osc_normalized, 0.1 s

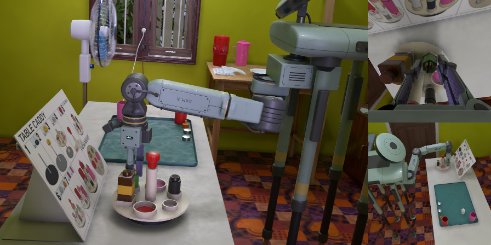R 676 360 894, 0 0 -100, -18 -98 0, 38. Base. Camera 606 1415 1401, -6 -95 -31, -100 4 7

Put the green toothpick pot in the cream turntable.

[0.000, 0.000, 0.000, 0.000, 0.000, 0.000, 0.33, 0.000, 0.000, 0.000]
